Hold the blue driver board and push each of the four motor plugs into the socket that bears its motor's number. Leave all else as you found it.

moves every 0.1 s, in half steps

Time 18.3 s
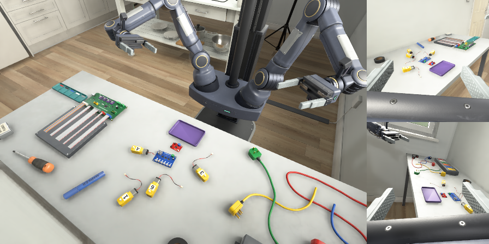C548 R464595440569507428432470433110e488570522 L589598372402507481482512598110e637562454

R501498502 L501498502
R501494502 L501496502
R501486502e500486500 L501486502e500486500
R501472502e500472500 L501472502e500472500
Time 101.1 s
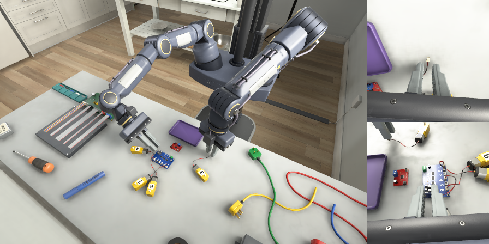C548 R479642352567560457446500416010e478591444 L528645348493600494566500425013e590554394

R504502502 L501502502
R506502501 L500506500
R506506498500502500500 L500512500
R507508497 L500512500
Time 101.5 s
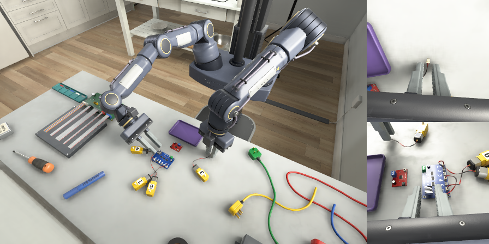C548 R480643351567560456445500416021e479591444 L528646347493600494566500425013e590555393

R510510497 L501510502
R509508498 L501508502
R507506499 L500508503
R506504501 L500506503
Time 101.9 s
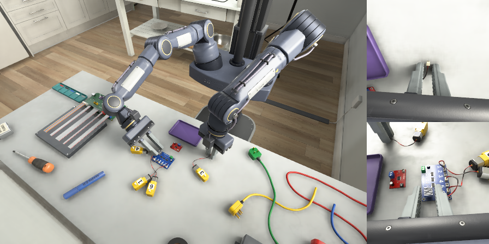C548 R481645350567560456445500417021e479592443 L528648347493600494566500425013e589556393

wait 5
R500498503
hold
R500498503
hold
hold
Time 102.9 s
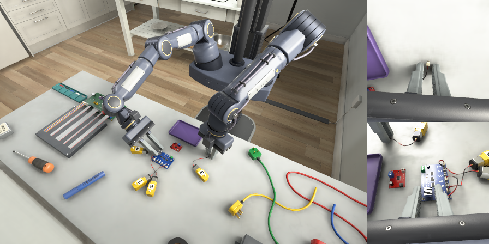C548 R481646350567560456445500417021e479593443 L528648347493600494566500425013e589556393

R503498503498500501492 L501504502500500500494
hold
hold
L501504502500500500497
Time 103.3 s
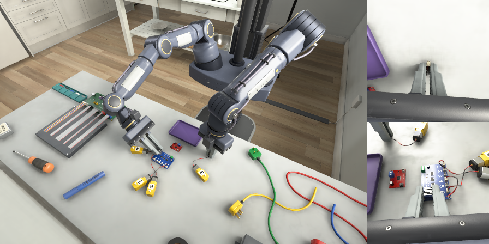C548 R481646350566560456445499417014e479592443 L528648347493600494566500425006e589556393

R501500502500500500494 L501504502500500500497
hold
R501500502500500500495
hold
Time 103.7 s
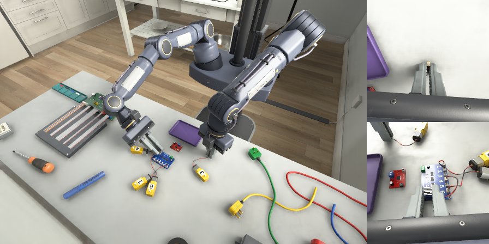C548 R481646350567560456445500417013e479592443 L528648347493600494566500425005e589556393

hold
R501502502
R501506502501500502500
R503512503504500502500
R501518504505500503500
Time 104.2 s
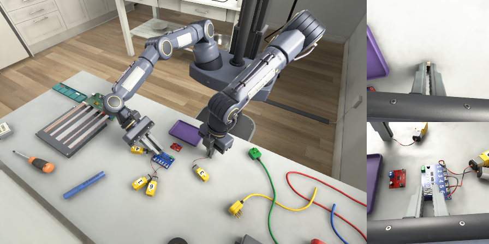C548 R481646350567560456445500416013e479593443 L528648347493600494566500425005e589556392

hold
hold
L497492503498500501500
L490478500494498505500
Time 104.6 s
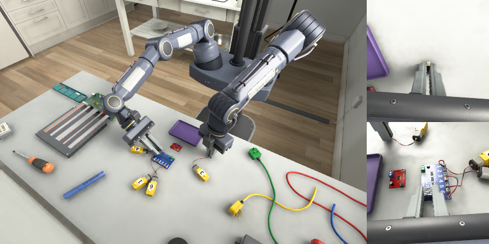C548 R481646350566561456445500417013e480593443 L528648347493600494566500425005e589556393

L470468501485494510500
L454470504479490515500
L438478509475488520500
L433488513474488521500
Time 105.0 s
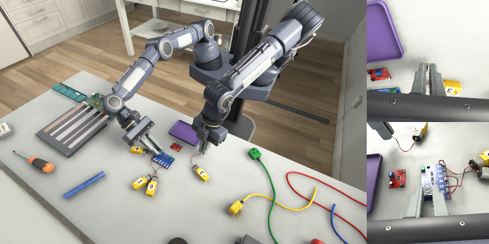C548 R481646350566561456445500416013e480593443 L519643348484597479571497429005e587551398

L429492511474488521500
L430492503474488521500
L430494493475488523500
L432494486475490523500e446508531
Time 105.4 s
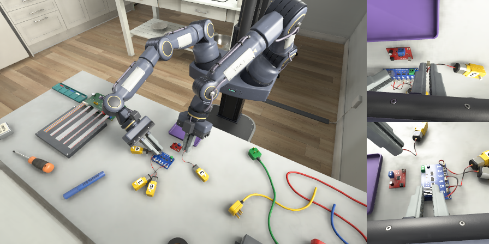C548 R481646350566561456445500416013e480593443 L503642348472587460577496437005e577549406

L439496475475490523500
L445498470478490523500
L453502471481492521500
L468504477484494515500
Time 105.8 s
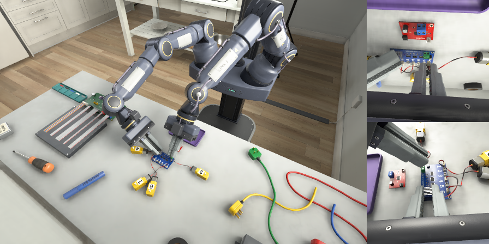C548 R481646350566561456445500416013e480593443 L492641343463576446582499442005e565552413

L484510490489496509500
L496514498494498505500
hold
hold
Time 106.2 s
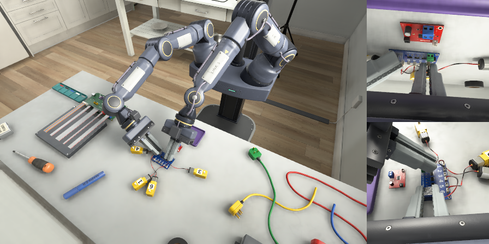C548 R481646350566561456445500416013e480593443 L489644341460569440583500444005e558555418

hold
L501502502497500503508
L501504502494500505500
L503502503
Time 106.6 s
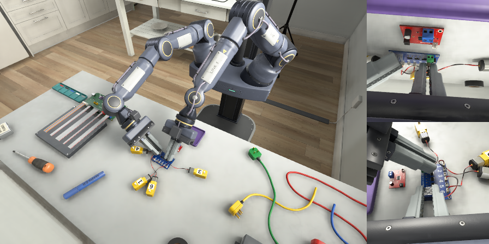C548 R481646350566561456445500416013e480593443 L489644341459567439583500444005e555555422

L503498503
L505498503
L505498506
L505498506503500497500
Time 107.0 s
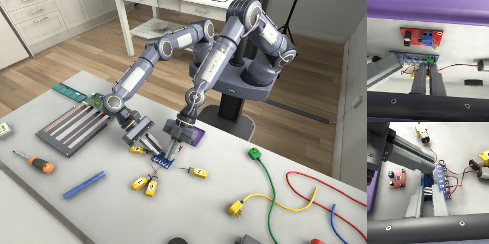C548 R481646350567561456445500416013e480593443 L490644342459567438583500444005e554555424

L505498506506500495500
L504500505517500489500
L503500503525500483500
L503496500530500480500
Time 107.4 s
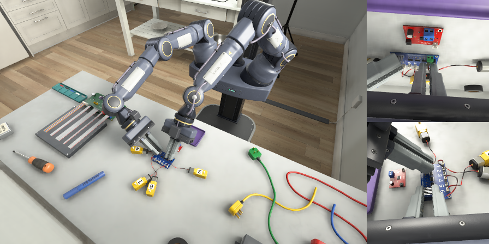C548 R481646350567561457445500416013e480593443 L490644342465576445583499445005e564555411

L501496502530500480500
L501500502532500479500
L503502503530502480500
L503502503524502485500
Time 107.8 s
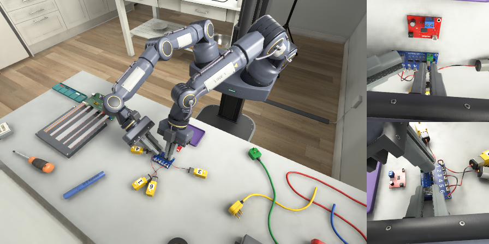C548 R481646350567561457445500416013e480593443 L490644343477591465583500444005e567563400

L504500505515500490500
hold
L503500503502500499500
hold
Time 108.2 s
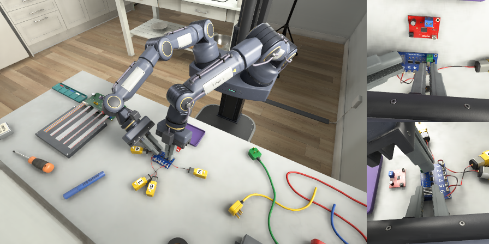C548 R481646350567561457445500416013e480593443 L490644343480594471583500444005e566567399

hold
hold
R503518503 L503502503
L504504505
L505504506
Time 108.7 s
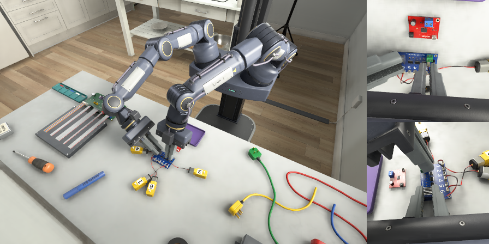C548 R481646350567561457445500416013e480593443 L490644343480594471583500444005e566567399

hold
hold
hold
L500500500500500500504
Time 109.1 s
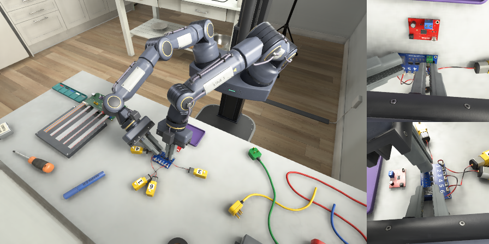C548 R481646350567561457445500416013e480593443 L491644343480594472583500444005e567566399

L499498498
L493494495497500503500
L488492492494498505500
L477492485489496506500
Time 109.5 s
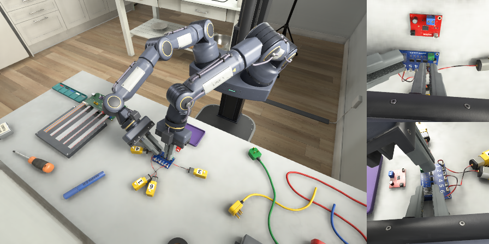C548 R481646350566561457445500416013e480593443 L490643343480593471583501444005e566567399

L468494480488496507500
L471498480488496507500
L483502485491496505500
L494502492495498504500
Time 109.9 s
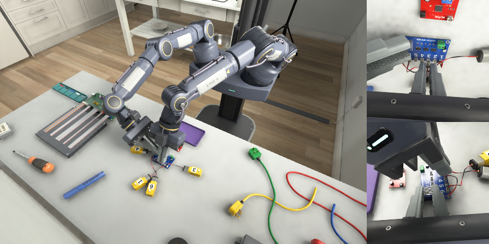C548 R481646350566561457445500416013e480593443 L484643338476590462585500447005e562570400

hold
hold
hold
L502502499502500496492
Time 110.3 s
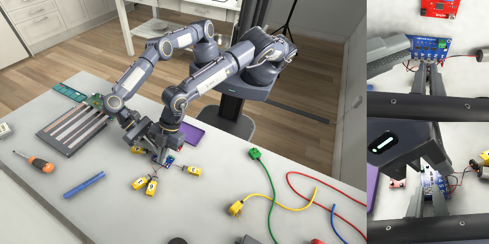C548 R481646350566561456445500416013e480593443 L483643338476589462585500447005e562570400

L502504499505502493500
L501508502506502495500
L501506502503500497500
L501508502
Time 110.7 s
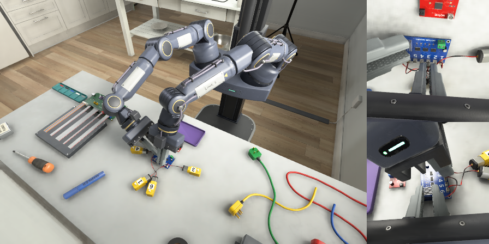C548 R481646350566561456445500416013e480593443 L483644338478591465585499447005e561573400

L501508502
L503508503
L503508503
L503508503
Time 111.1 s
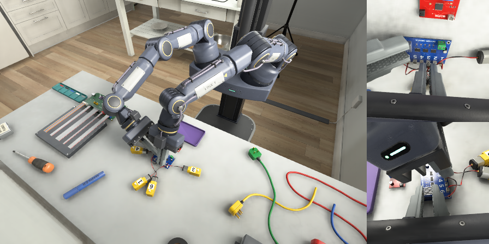C548 R481646350566561456445500416013e480593443 L483645338478591464585499447005e560573400

hold
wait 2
L503508503503500500500
L503510503504500502500
L503512503506500501500
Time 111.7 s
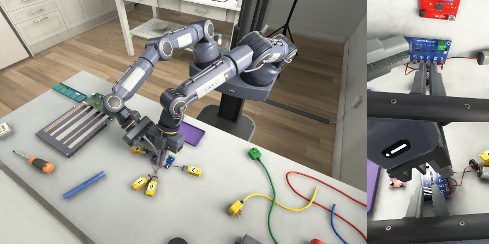C548 R481646350566561456445500416013e480593443 L483645338477591465585501447005e561573399

L504516502506500501500
L504518502506500501500
L505522503
L505524503504500499500
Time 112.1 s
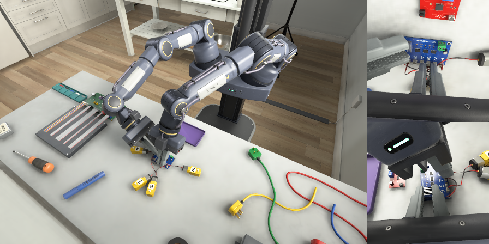C548 R481646350566561456445500416013e480594443 L483645338476591467585503447005e562574399

hold
hold
L503512503500500497510
L501502502500500500505
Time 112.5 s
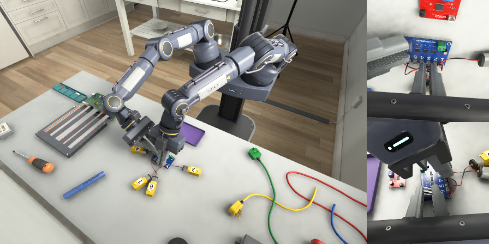C548 R481646350566561456445500416013e480594443 L483645338475591467585504447005e562574398

L500500500
hold
hold
L501500502
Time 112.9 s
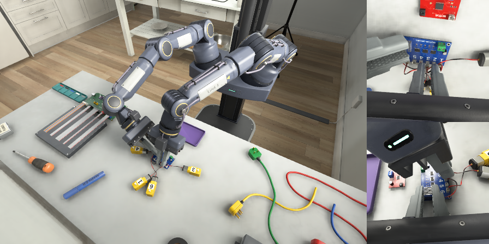C548 R481646350566561456445500417013e480593443 L483645338475591468585504447009e562574398

L499492498500500497500
L496488495
L497490497502500499500
hold
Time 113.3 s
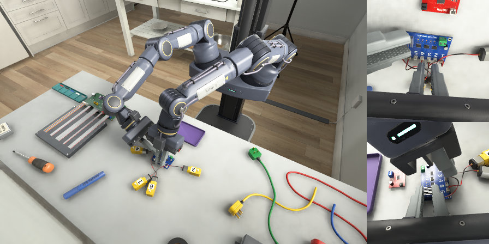C548 R481646350566561456445500417013e480593443 L483644337476592468585503447009e561575399

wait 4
L503500500
hold
hold
hold
L500500500500500500497
